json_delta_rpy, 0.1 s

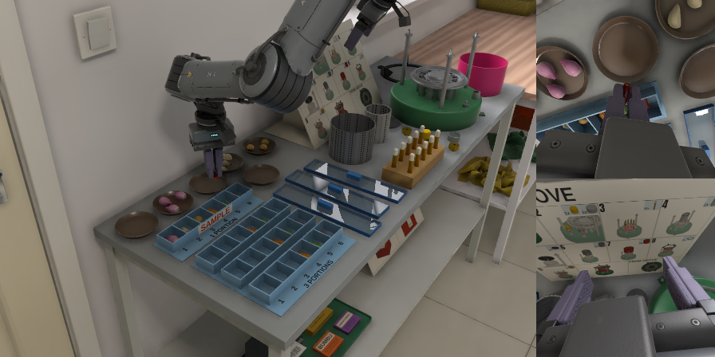R 350 -277 255, 48 -7 -87, 8 -99 12, 94. L 407 278 67, 0 0 -100, -55 -84 0, 9. Base. Camera -356 1075 739, 51 -67 -53, -80 -60 0

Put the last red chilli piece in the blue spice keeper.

{"left": {"position": {"x": -12.7, "y": -1.3, "z": -0.1}, "rotation": {"roll": 0.1, "pitch": -0.1, "yaw": -10.8}}}
